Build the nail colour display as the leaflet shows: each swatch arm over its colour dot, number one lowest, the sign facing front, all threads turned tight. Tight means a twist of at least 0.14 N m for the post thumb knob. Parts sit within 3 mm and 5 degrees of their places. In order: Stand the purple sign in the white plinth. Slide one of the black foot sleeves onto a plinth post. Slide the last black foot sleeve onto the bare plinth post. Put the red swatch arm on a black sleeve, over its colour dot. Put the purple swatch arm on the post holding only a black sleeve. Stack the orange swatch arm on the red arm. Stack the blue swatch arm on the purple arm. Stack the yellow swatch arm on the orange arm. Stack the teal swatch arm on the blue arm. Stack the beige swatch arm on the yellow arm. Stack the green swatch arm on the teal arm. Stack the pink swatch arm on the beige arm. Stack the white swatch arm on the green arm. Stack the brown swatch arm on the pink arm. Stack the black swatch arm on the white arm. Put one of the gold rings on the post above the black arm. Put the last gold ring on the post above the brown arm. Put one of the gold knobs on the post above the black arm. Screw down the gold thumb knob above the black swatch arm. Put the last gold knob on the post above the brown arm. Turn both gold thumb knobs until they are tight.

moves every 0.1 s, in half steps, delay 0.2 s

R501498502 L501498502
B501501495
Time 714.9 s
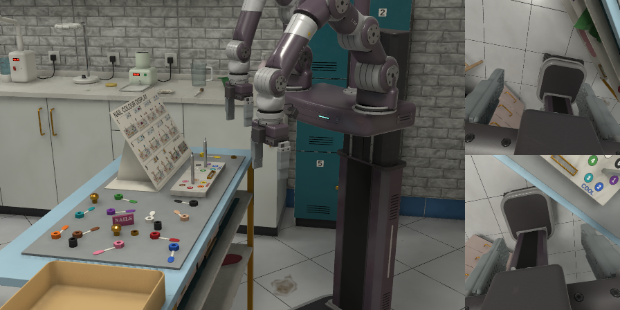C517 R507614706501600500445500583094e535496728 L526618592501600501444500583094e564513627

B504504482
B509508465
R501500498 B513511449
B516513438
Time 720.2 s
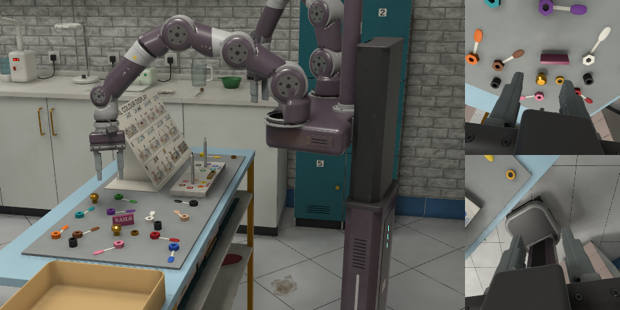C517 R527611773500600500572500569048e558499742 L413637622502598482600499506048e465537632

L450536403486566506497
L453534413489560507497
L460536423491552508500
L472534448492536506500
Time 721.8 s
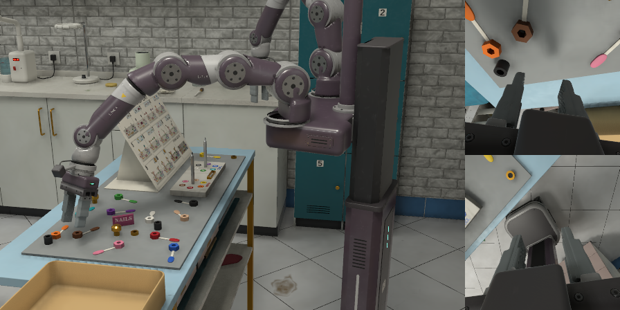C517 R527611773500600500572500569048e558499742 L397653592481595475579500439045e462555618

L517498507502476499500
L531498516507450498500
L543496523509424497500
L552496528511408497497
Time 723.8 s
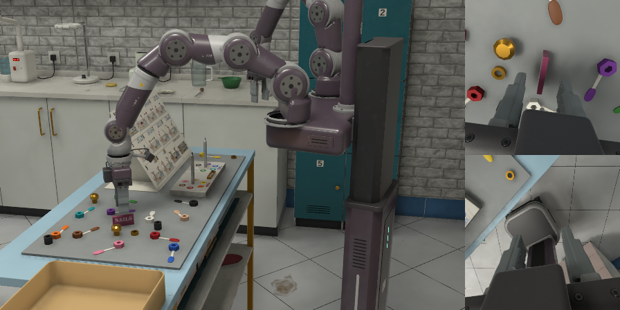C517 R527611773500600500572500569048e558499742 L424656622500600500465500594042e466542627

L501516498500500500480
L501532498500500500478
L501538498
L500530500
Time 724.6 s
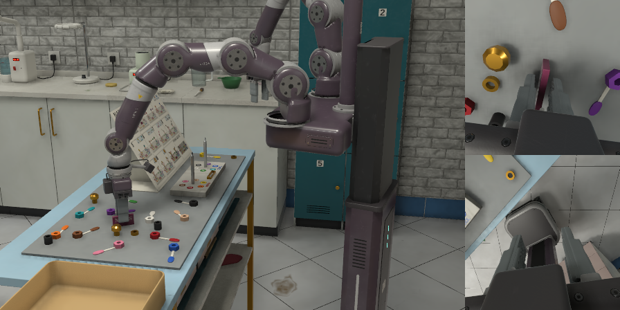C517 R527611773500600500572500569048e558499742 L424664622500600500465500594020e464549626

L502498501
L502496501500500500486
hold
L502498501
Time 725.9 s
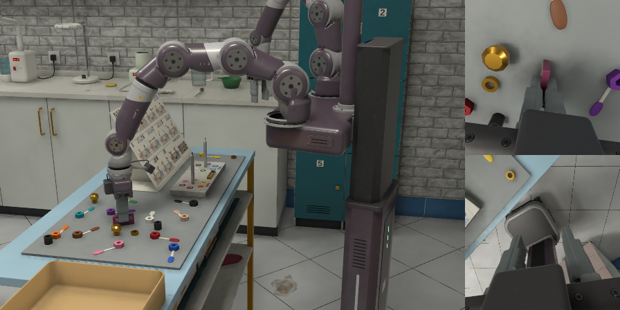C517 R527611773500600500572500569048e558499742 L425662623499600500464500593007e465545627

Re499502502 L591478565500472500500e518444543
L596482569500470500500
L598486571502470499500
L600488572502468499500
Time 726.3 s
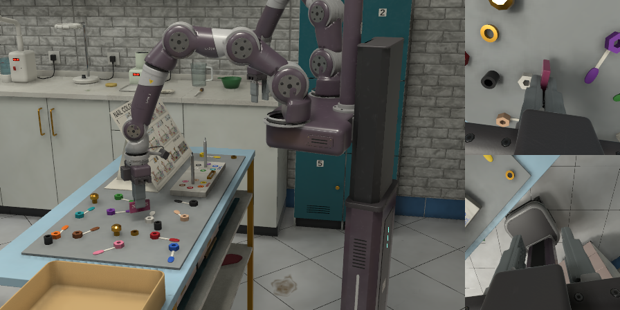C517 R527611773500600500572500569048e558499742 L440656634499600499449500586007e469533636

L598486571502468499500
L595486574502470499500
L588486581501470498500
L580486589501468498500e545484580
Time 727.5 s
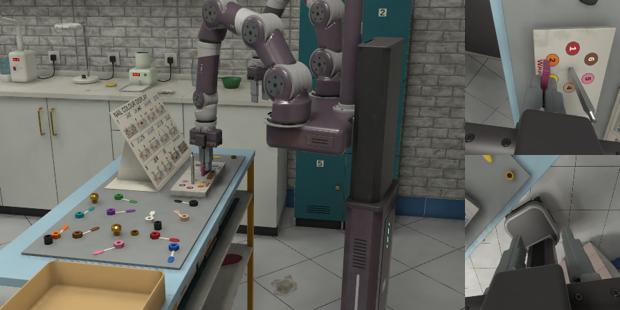C517 R527611773500600500572500569048e558499742 L481647692500600499406500535007e497523679

L511524560502486499500
L505532531502494501500
L501524511
hold
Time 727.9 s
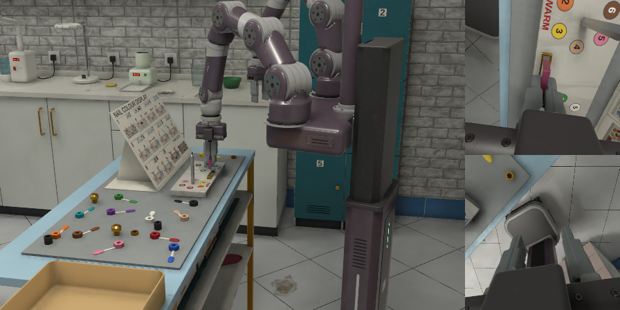C517 R527611774500600500572500569048e558499742 L484651708500600499402500522007e500529687

hold
hold
L502498499502498501500
L501500498501498498500
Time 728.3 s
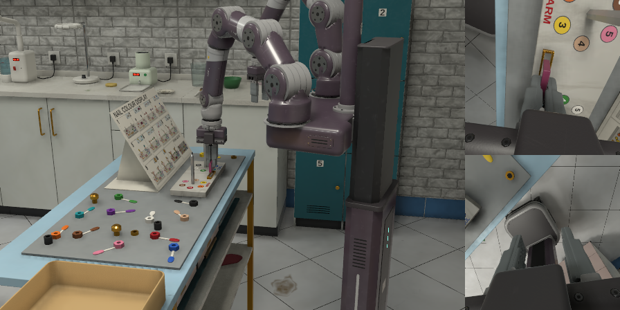C517 R527611773500600500572500569048e558499742 L484653709500600499402500521007e500530688

L499502498496498493500
L497506495491498489500
L495506494488498486500
L497506495486498485500
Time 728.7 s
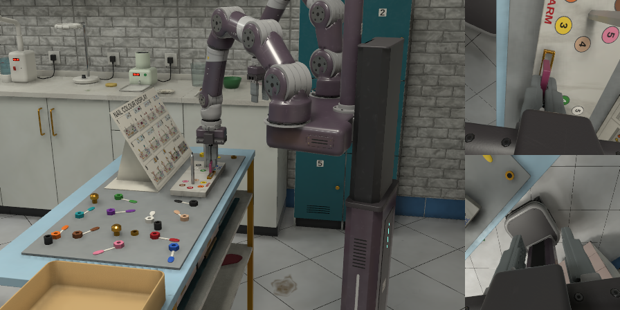C517 R527611773500600500572500569048e558499742 L483653709503600498402503520007e498532688

L497504497488498486500
L498504499491498489500
L500506500
L501506498498500501500
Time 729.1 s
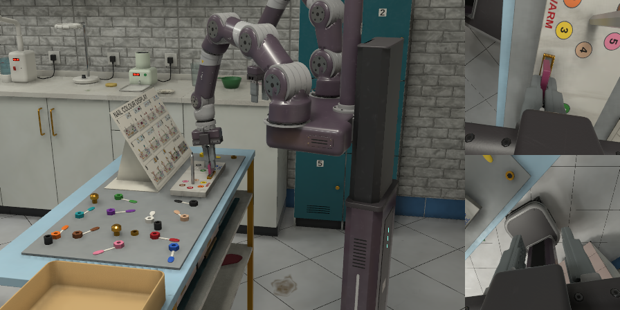C517 R527611774500600500572500569048e558499742 L483655708513598488403515517007e495537689

L499504498500500508500
L499502498502502513500
L502500499505502518500
L504500501504502520500
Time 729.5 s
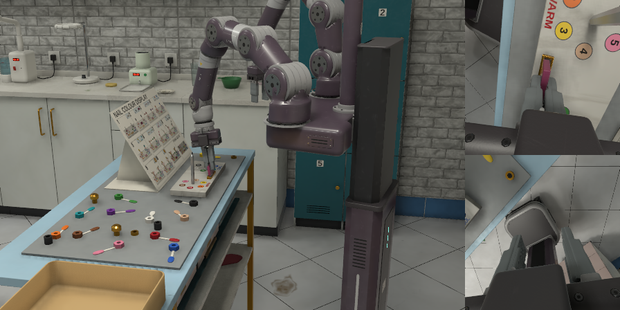C517 R527611773500600500572500569048e558499742 L482656708511598487402514517007e496537690

L504502501506502516500
L504502501508502509500
L502502499512500502500
L501504498513500500500
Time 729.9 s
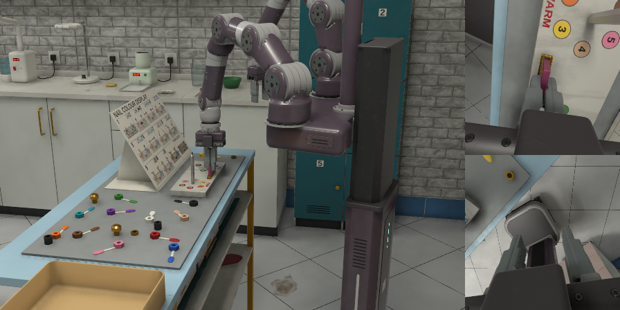C517 R527611773500600500572500569048e558499742 L483657709499600490402501519007e500535691

L501504498511500497500
L501504496509500498500
hold
L501502498
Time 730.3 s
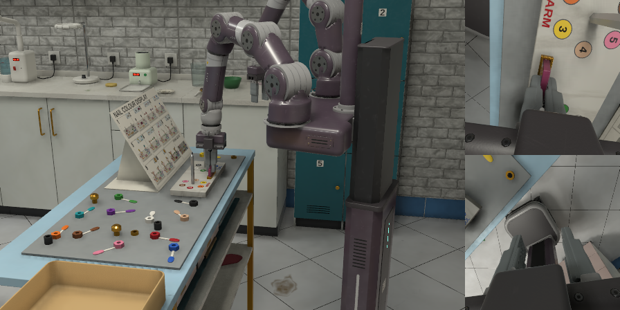C517 R527611773500600500572500569048e558499742 L483658708500600499402500519007e498535689

hold
hold
L501500498501500498513
hold
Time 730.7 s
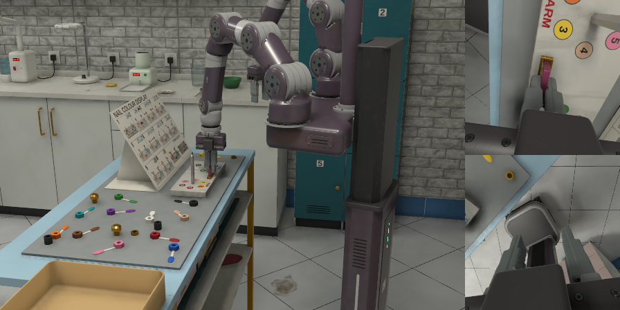C517 R527611773500600500572500569048e558499742 L483658708499600500402499519007e498535689

hold
L503482497502502501500
L503458497502508501509
L506450495500532500500
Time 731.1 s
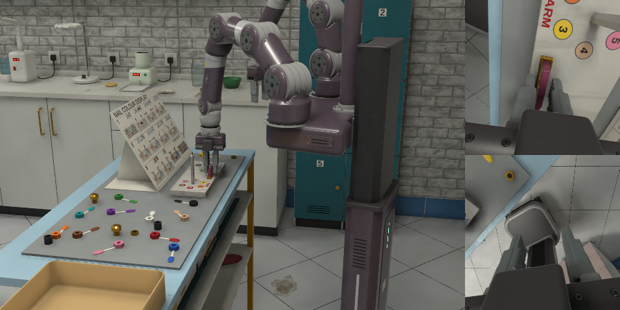C517 R527611774500600500572500569048e558499742 L483658708500600500402500519020e498534688

L507456496499564502508
L509470497499588502500
L509480497500598500506
L509484497498598499500
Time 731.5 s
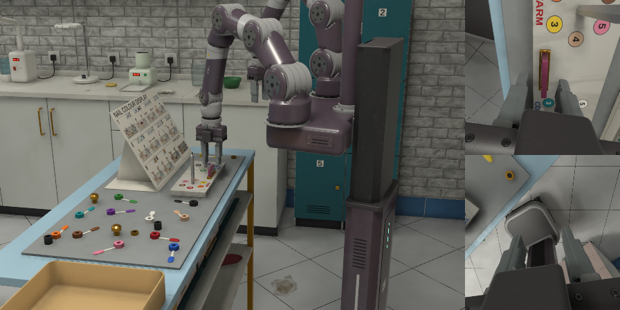C517 R527611773500600500572500569048e558499742 L484649708499600501413499549037e501526686

L509486497500600500504
L509486497500600500500
L509486497499600502500
L509486497499600502500
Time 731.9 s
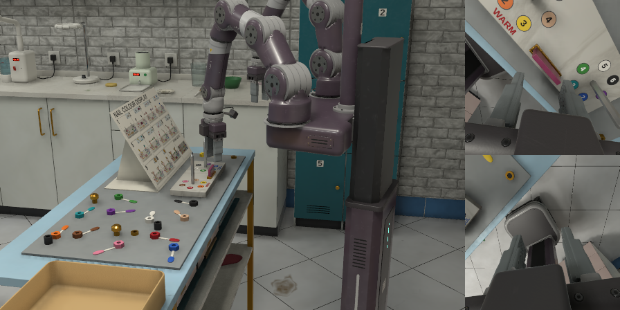C517 R527611774500600500572500569048e558499742 L485646708500600501467499594047e503524685

L509486497500598500500
L509486497498598499500
L509486497499598502500
L509488498499582502500
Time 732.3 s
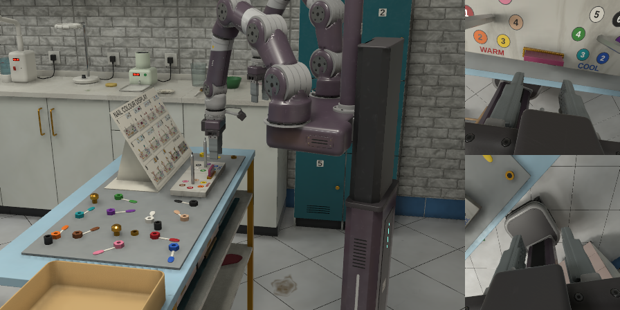C517 R527611773500600500572500569048e558499742 L487643708500600501538499592047e504522684

L507490498500564500500
L505492497500540500500
L501496496500516500500
hold
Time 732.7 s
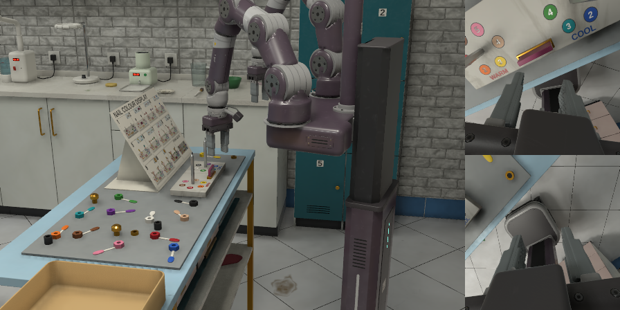C517 R527611773500600500572500569048e558499742 L489641708500600501581499558047e506520683

hold
hold
hold
hold
L501498496
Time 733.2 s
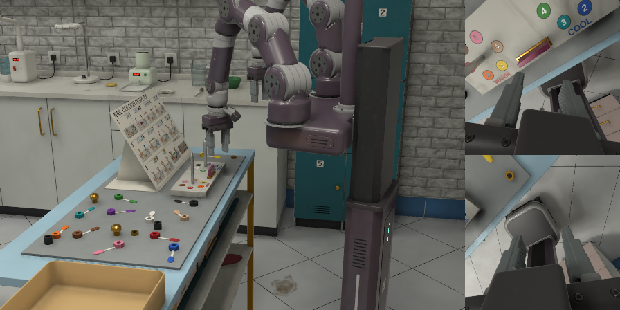C517 R527611773500600500572500569048e558499742 L489641707500600501583499556047e506520683

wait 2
L501500496
B498502493
B495506478
B490510460
B487514447
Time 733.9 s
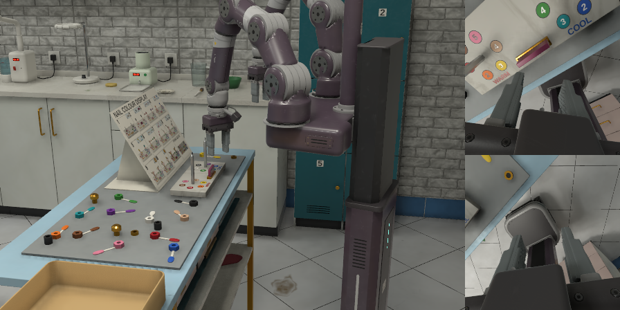C517 R530611774500600500574500567048e560499741 L490641708500600501584499554047e506520683

B485516439
B486516440
B487514448
B491510463
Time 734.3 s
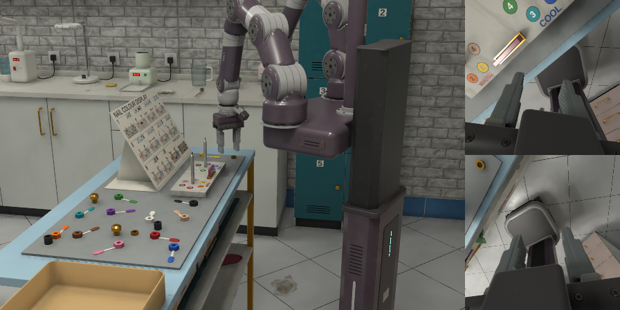C517 R551611771500600500584500554048e575499734 L500641713500600501592500539047e512520686

B496505482
hold
hold
hold
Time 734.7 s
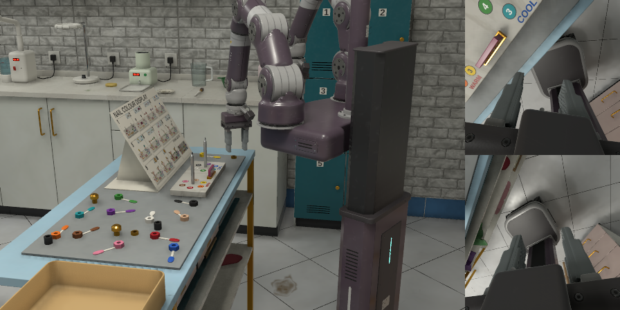C517 R558611769500600500587500549048e580499730 L504641714500600501594499533047e514520687

hold
hold
hold
hold
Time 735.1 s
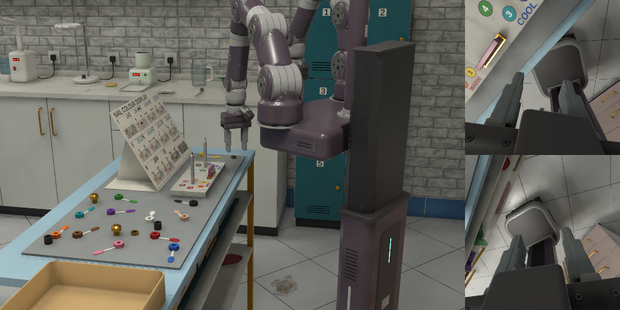C517 R558611769500600500587500549048e580499730 L504641714500600501594499533047e514520687

hold
L485500479498504499500
L468502455496508499500
L450504431494514498500
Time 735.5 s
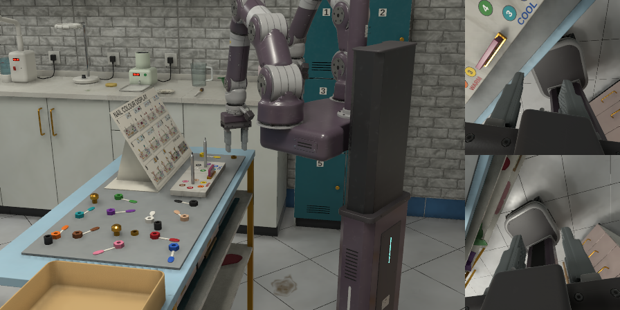C517 R558611769500600500587500549048e580499731 L503641713501600500595499532047e513520686

L438506414492516500500
L428508405492518500500
L426508400490520499500
L426508400490520499500
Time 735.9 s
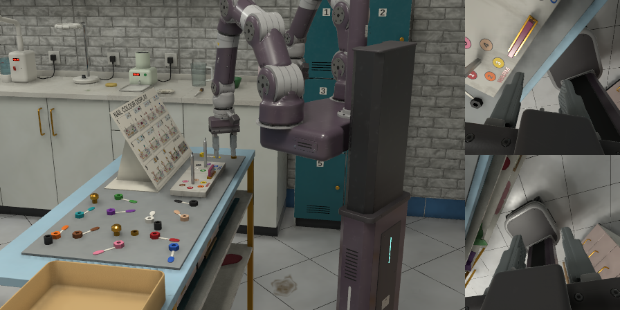C517 R558611769500600500587500549048e580499731 L491643697502600496598499521047e503519680

L424506400489520501500
L426506400489520503500
L424506400489520503500
L423508402489520503500
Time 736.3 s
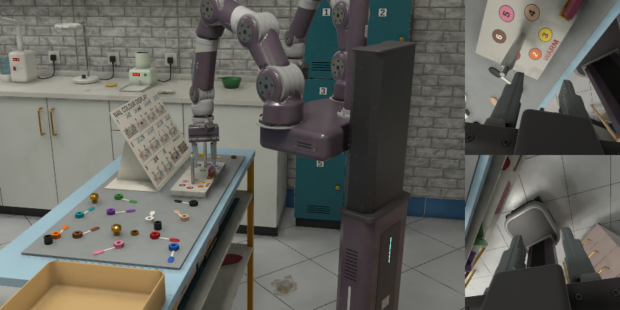C517 R558611769500600500587500549048e580499730 L475644677502599489600499507047e490520669

L421506403487520502500
L416506406487520502500
L413506409488520505500
L411504413488520505500
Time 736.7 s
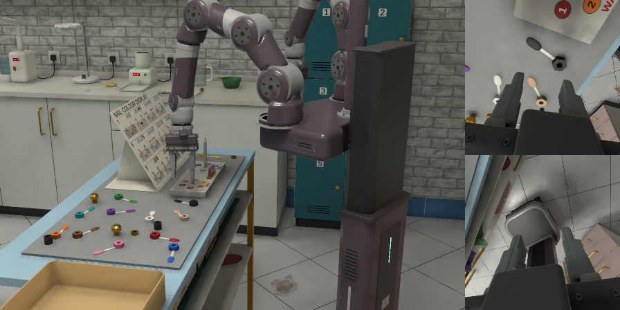C517 R558611769500600500587500549048e580499730 L459646657500598482600498492047e479523658

L406504417488520505500
L405504421488520505500
L402504423488520505500
L400504424488522505500
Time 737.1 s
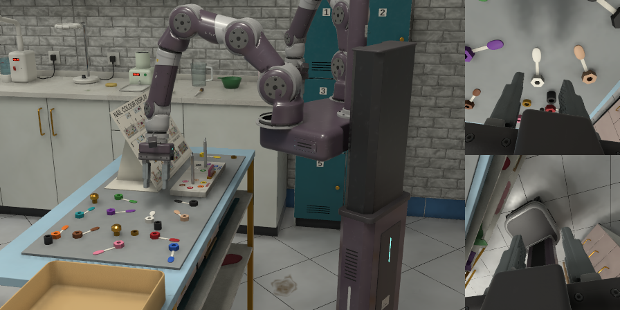C517 R558611769500600500587500549048e580499730 L440648640496597476598499478047e470528647

L399504426490520505500
L399504426489520507500
L401504426489520507500
L401504426489520507500
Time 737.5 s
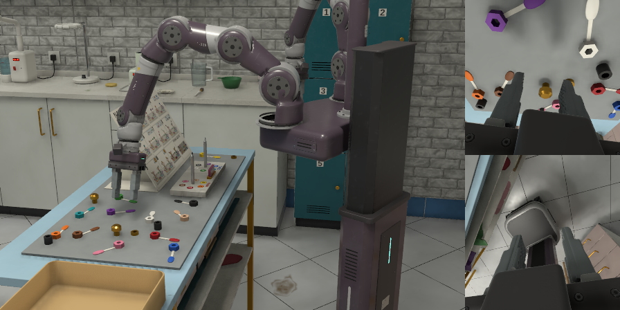C517 R558611769500600500587500549048e580499730 L419650624490595471593499464047e463536637

L399502428489520507500
L399502428491520508500
L402504429491520508500
L406506432491520508500
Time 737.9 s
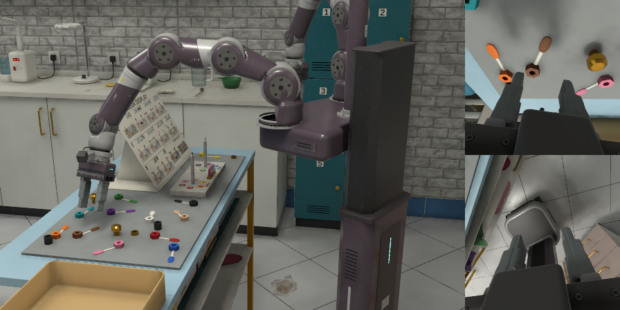C517 R558611769500600500587500549048e580499730 L398652609483593468587499451047e457548629

L413508436491518508500
L437516454493514508500
L462522474496508507500
L482514490
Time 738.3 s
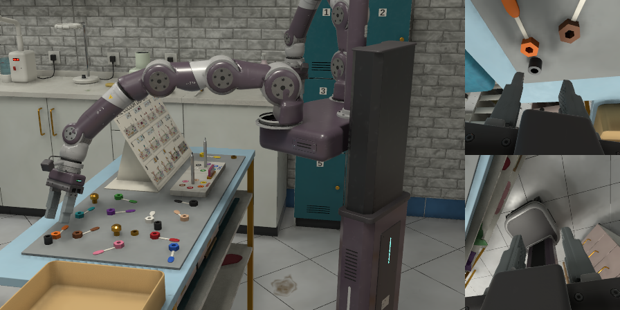C517 R558611768500600500587500549048e580499730 L381655596476591466580499440047e454565622

hold
L499496502499502502500
hold
hold
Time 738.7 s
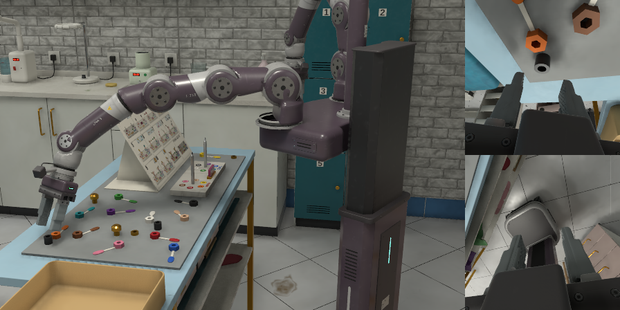C517 R558611769500600500587500549048e580499730 L379657595474590465579500439047e454570622

hold
hold
L504496501
L505494504
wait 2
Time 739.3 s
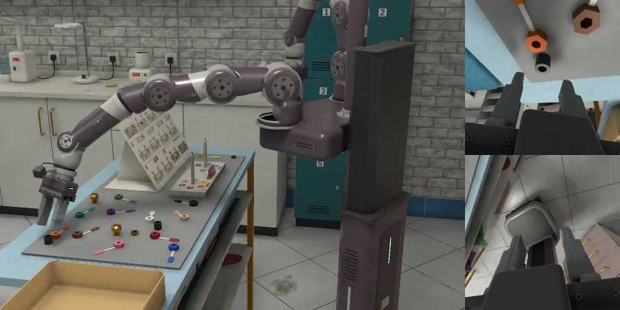C517 R558611769500600500587500549048e580499730 L379657595474590466579500439047e454570622

hold
hold
L503516503499500502488
L503534505499500502487
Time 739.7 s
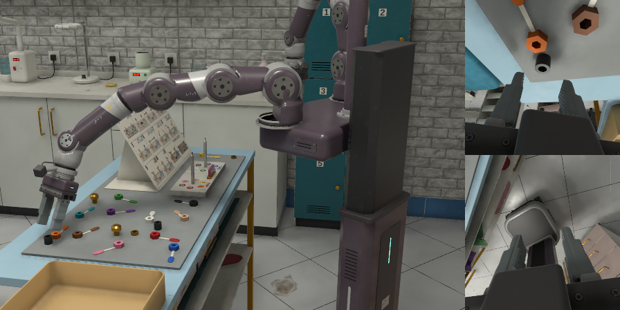C517 R558611769500600500587500549048e580499730 L379656595474590466579500439047e454569622

L503540505
L503532503
L504520501
L502510501
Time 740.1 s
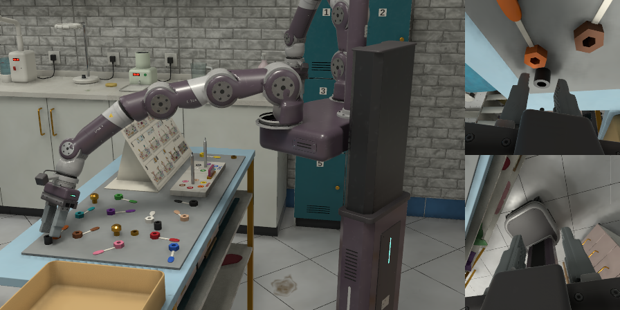C517 R558611769500600500587500549048e580499730 L379664596473590465579500439034e455578622

hold
hold
L502496499
L502498499500500500482
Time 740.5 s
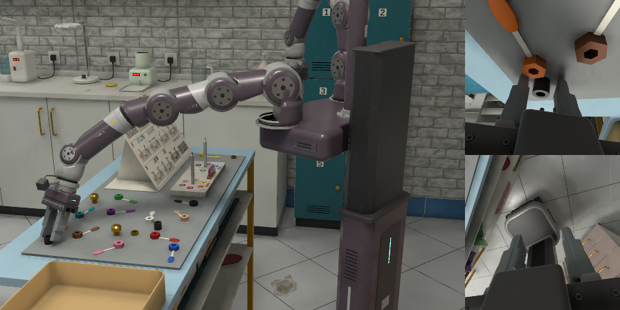C517 R558611769500600500587500549048e580499730 L379666596473590465579500439034e455580623

hold
L504498501
hold
hold
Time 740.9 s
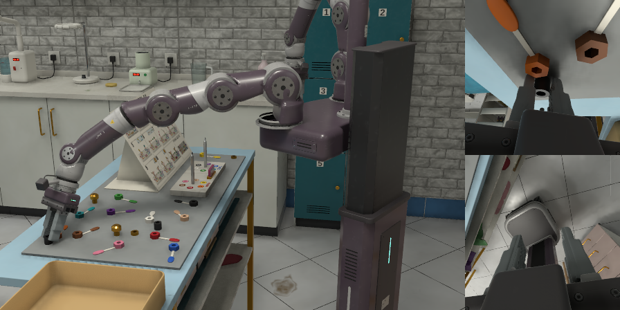C517 R558611769500600500587500549048e580499730 L379666596473590465579500439021e455580623

hold
L508476507
L516454517
L536448546500504500500
L559458576500508500500
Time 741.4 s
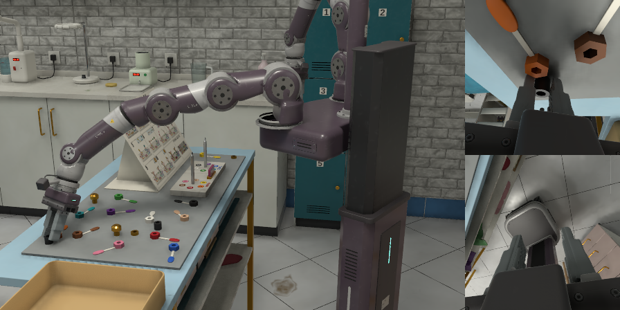C517 R558611768500600500587500549048e580499730 L380663597473590465579500439021e454572623

L572466595501510498500
L574470600501510498500
L575474598501510498500
L577474598501510498500
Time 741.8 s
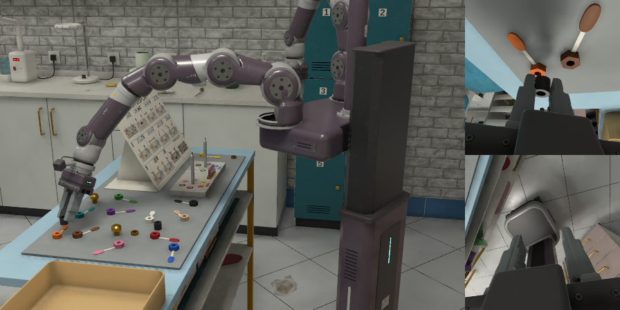C517 R558611769500600500587500549048e580499731 L391655612470589467575501434021e457551633

L575476598501508498500
L574476600501508498500
L574476600501510498500
L575474598501510498500
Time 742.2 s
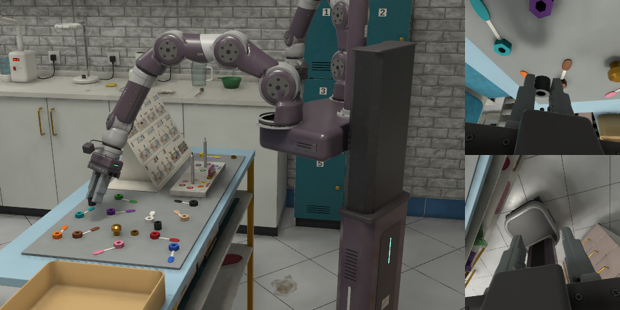C517 R558611769500600500587500549048e580499730 L406650633468589469571501429021e465540646

L576474600501510498500
L575476598501510498500
L573476597501510498500
L575476598501510498500
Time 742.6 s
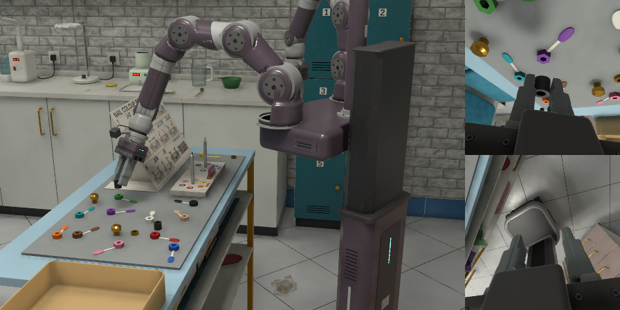C517 R558611769500600500587500549048e580499730 L420645654466589471565500424021e474533658

L574476600501510498500
L574476600501510498500
L575476598501510498500
L573474597502510499500
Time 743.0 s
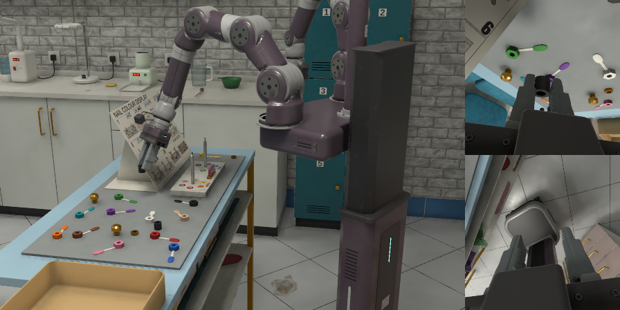C517 R558611769500600500587500549048e580499730 L435640674464589473560500420021e486528671

L575474598502510499500
L573476597501510498500
L572476599501510498500
L572476599501510498500
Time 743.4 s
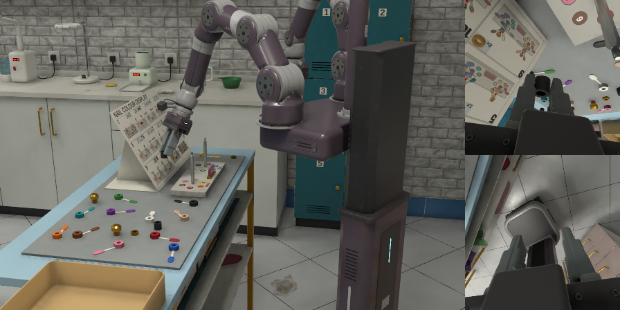C517 R558611769500600500587500549048e580499730 L450635695462589476554500416021e497525680

L573474597501510498500
L573474597501510498500
L572476593502510499500
L568482587502510499500
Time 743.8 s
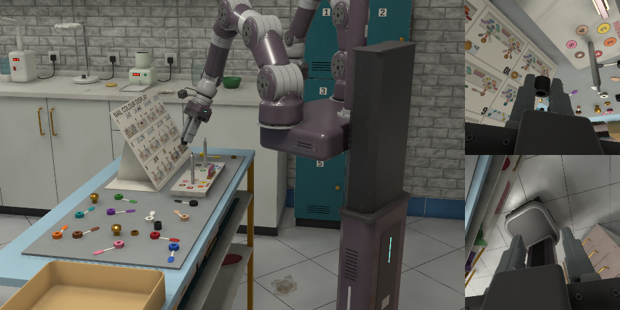C517 R558611769500600500587500549048e580499730 L465630715461589478548499412021e508525689

L549496565502508499500
L532508541
L515508519
L505502504500502500500
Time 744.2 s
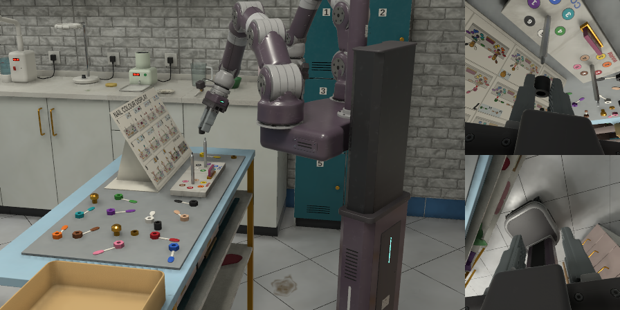C517 R558611769500600500587500549048e580499730 L476628732460590481542500409021e515529695

L501498498
hold
hold
hold
